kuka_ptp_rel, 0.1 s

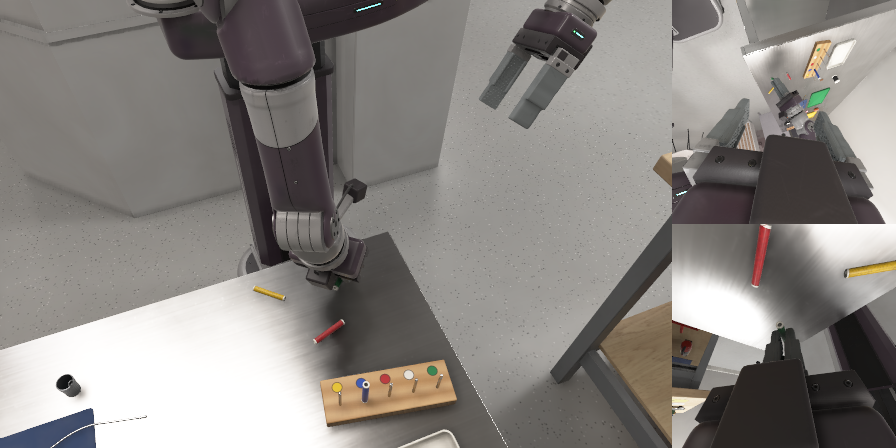R joints -6 57 35 75 40 30 12, 393 -81 49, -22 30 -93, -71 -70 -6, 8. L joints 22 25 19 121 69 44 -20, 383 163 278, 18 -63 -76, 87 -26 42, 94. Torso joints 895. Camera 797 -262 712, -58 25 -78, 40 91 -1

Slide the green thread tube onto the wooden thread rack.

R: PTP_REL {A1 -1.86, A2 -1.85, A3 -0.01, A4 1.49, A5 -1.16, A6 -3.75, A7 1.53}
R: GRIP(0.0)
